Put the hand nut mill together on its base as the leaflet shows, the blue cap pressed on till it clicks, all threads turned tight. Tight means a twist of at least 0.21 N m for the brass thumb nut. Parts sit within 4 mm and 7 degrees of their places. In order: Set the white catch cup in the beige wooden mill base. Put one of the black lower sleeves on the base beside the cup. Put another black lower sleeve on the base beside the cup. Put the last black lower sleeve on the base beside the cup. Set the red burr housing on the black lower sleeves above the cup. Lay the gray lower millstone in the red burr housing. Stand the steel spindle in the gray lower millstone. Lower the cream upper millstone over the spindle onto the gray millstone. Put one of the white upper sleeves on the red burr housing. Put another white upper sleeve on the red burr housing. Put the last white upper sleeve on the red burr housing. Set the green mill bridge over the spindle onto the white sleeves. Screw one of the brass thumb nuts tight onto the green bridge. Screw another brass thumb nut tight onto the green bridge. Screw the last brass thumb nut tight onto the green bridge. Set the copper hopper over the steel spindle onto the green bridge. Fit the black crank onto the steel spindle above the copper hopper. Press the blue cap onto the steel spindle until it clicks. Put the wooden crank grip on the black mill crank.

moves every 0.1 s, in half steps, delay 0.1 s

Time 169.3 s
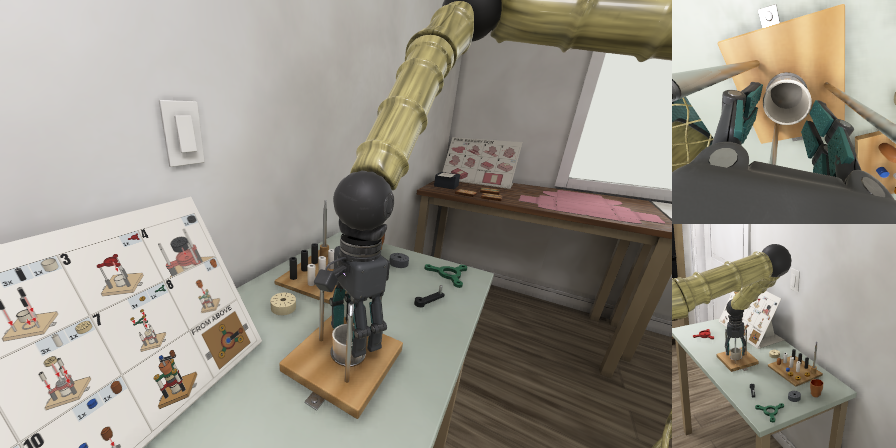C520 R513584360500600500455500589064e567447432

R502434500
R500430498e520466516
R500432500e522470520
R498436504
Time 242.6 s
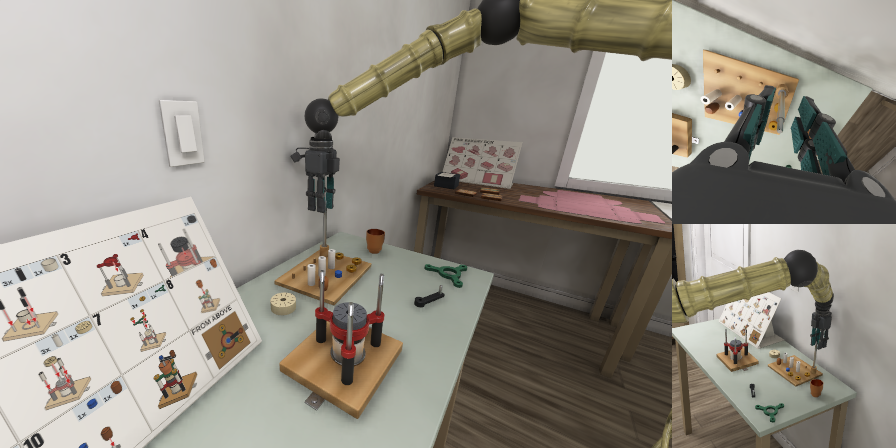C520 R492560460501600500547500588034e596443466

R500548498
R500542498
R500532498
R502516500
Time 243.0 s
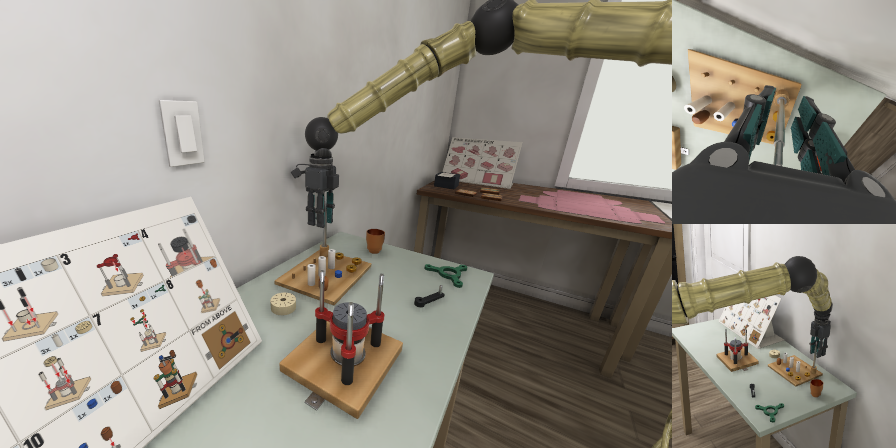C520 R492571460500600500547500588034e593448464

R502504500
hold
R502498498500500500473
hold
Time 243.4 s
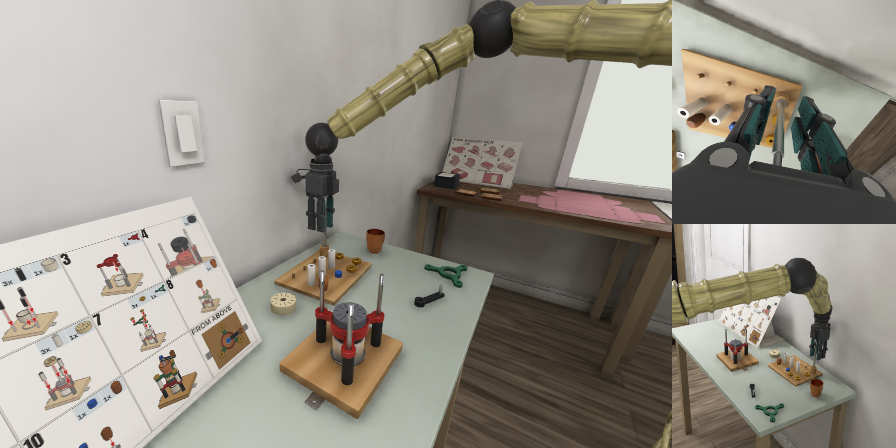C520 R492573460500600500547500588034e592449464

hold
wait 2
R500498498500500500496
hold
hold
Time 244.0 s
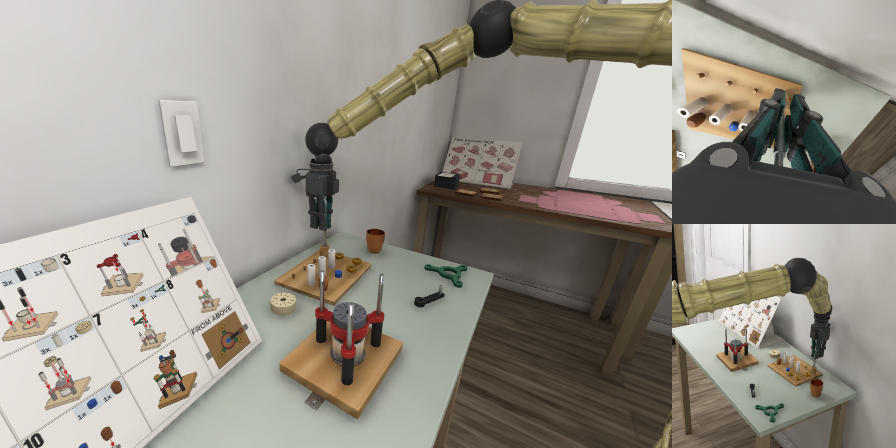C520 R492573460500600500547500588010e592449464

R500478498
R500458498e515484508
R502438498
R502428498
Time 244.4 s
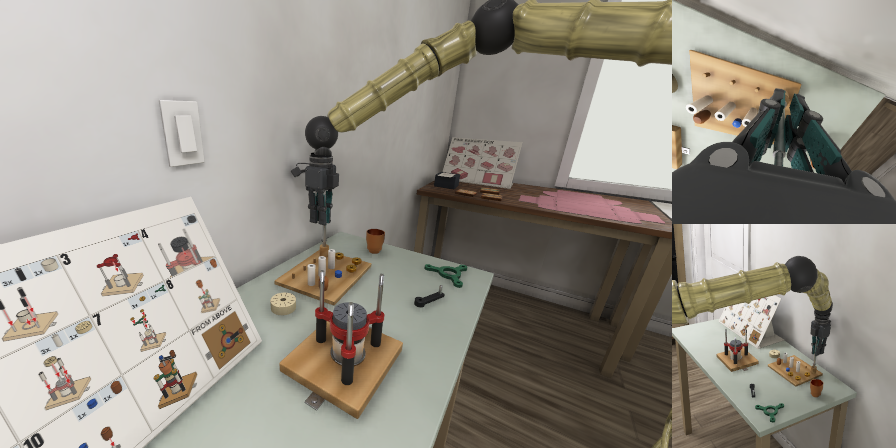C520 R492567460500600500547500588010e594447465

R500424498
R500426498e521468506
R502428498e519472506
R502428500e519470504
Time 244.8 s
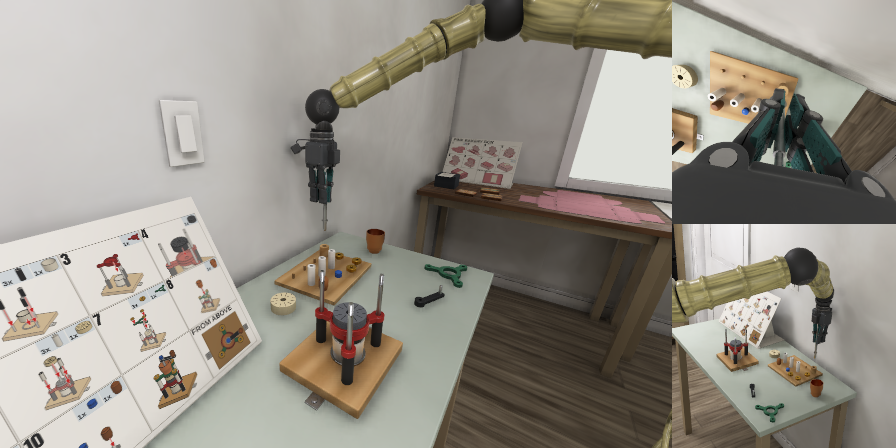C520 R492551460500600500547500588010e598440466

R500430500e516472502
R500436496e514474501
R503452488e510478499
R503466475e506482497
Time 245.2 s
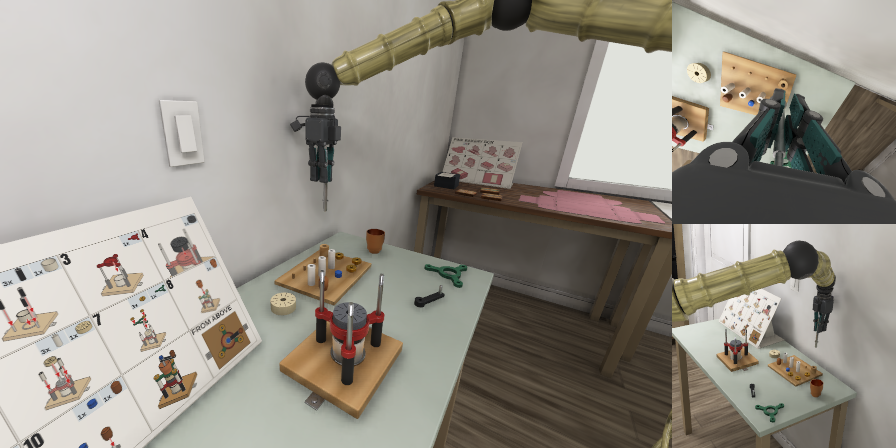C520 R492537460500600500547500588010e602433467

R507480451e501482494
R510490425e497478488
R514500402500502500500e490474481
R516504384e483474476
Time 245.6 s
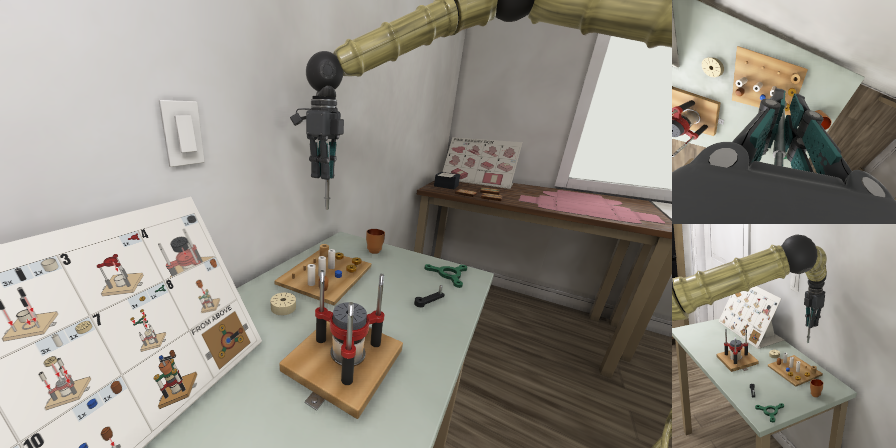C520 R494534447500600500548500588010e603429466

R517504376500502500500e477476470
R517506376500504500500e474476467
R517508376e470476461
R519508373498502498500e465476455
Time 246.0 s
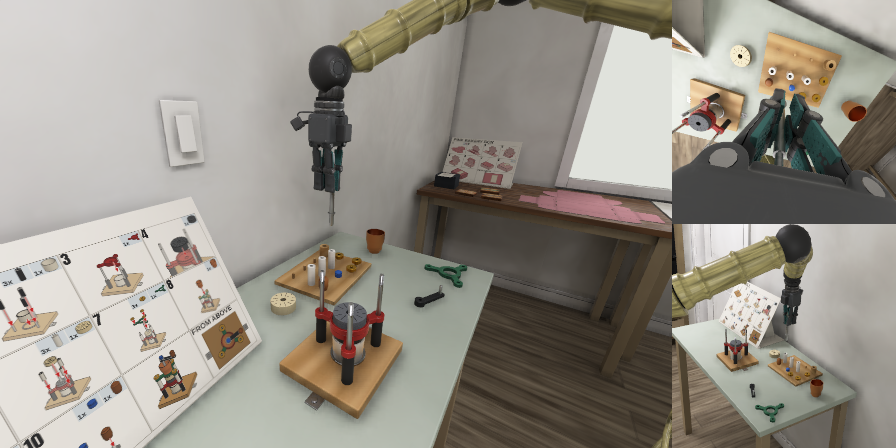C520 R498536421499600501550500587010e598423459

R519506373498504498500e462476450
R517506376498504500500e462478448
R517508376498504500500e460480444
R519508375e459480438
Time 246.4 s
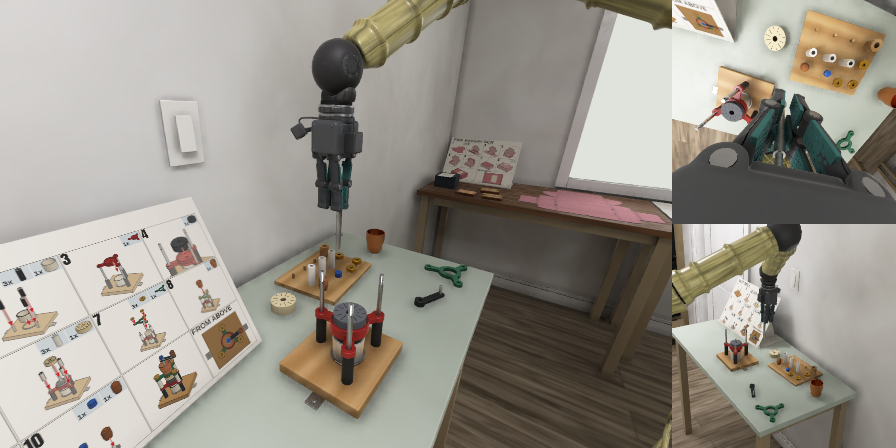C520 R502538394500600500552500585010e590417448

R517508379500502500500e459484436
R516508390500502500500e461488438
R513512410e466492447
R509516433e471502459
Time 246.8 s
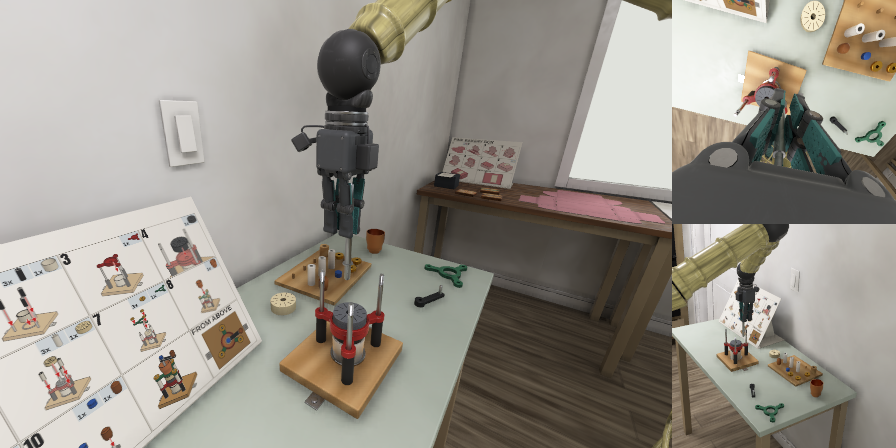C520 R506540368500600501553500585010e581413433

R504522461
R502524484
R502514496
hold
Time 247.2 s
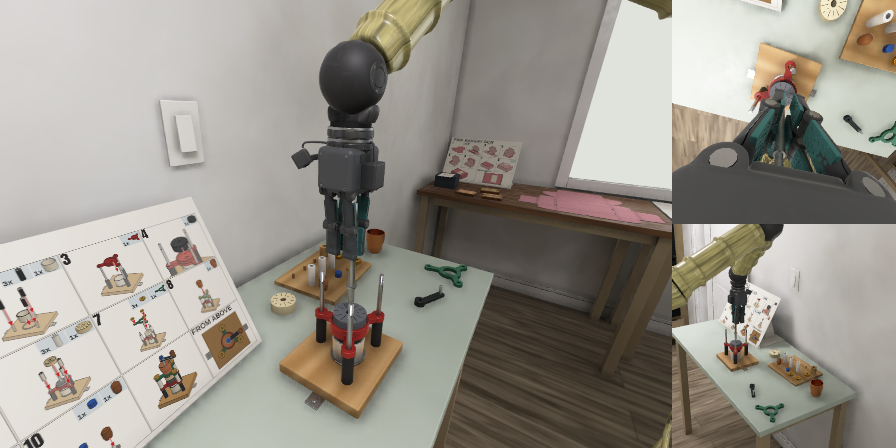C520 R507545361500600500553500585010e576414427

hold
R500500498500502500500
R500504498
R500508500
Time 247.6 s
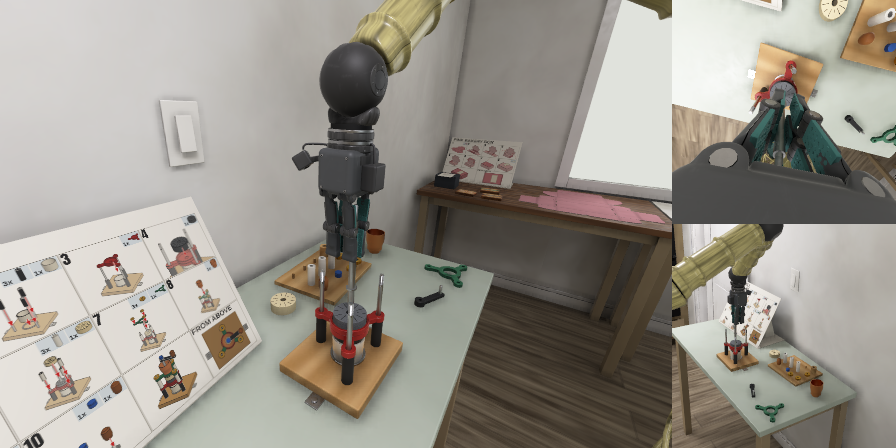C520 R507546361500600500554500584010e576414426

R500510502
R500510500
R502510500
R502510500
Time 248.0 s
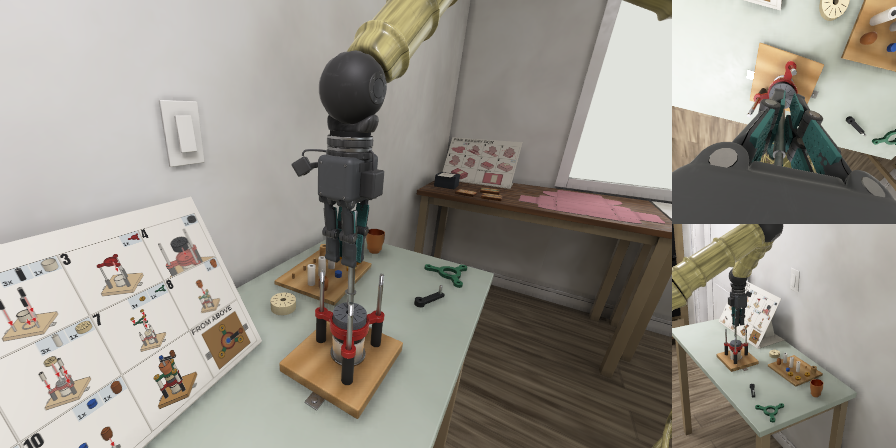C520 R507548361500600500554500584010e575415426

R500510498
R500510498
R500510498
R500508500
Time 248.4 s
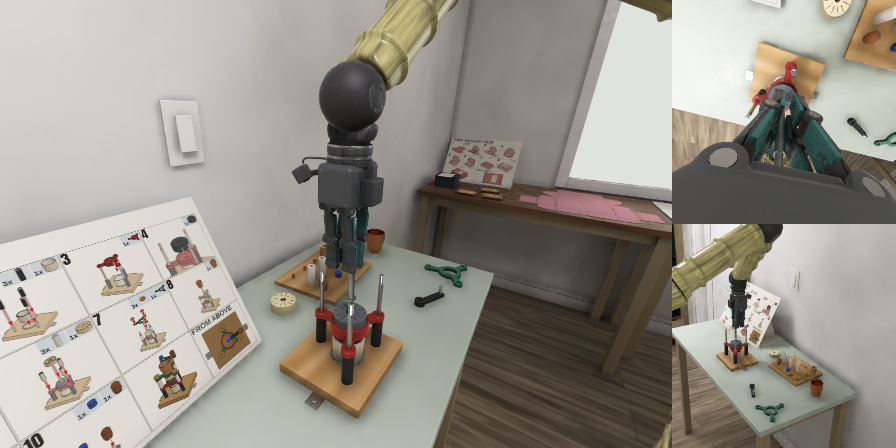C520 R507551361500600500554500584010e574416425

R500508500e496508500
R502510500e496508500
R502510500e496508498
R502510498e496506498
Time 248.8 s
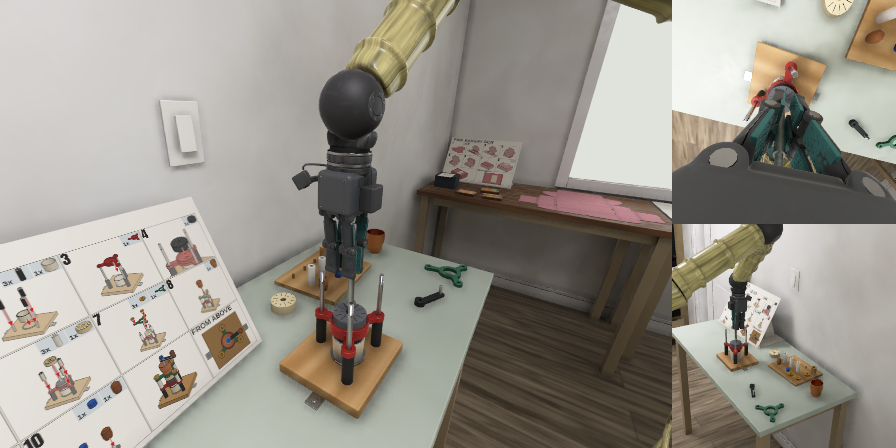C520 R507553361500600500554500584010e573418425

R500510498e496506498
R500510500e496506498
R500510500e496506498
R500510500e496506498
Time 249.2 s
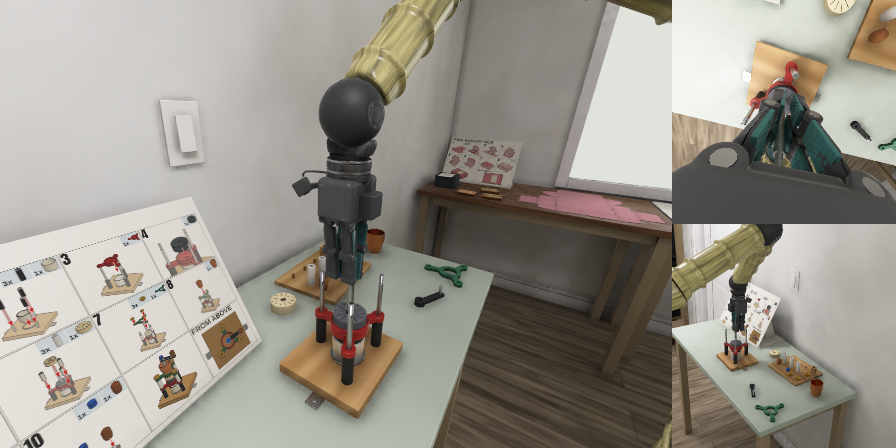C520 R507556361500600500554500584010e572419424

R502510498e496506498
R502508498e496506498
Re498502498
R500504500
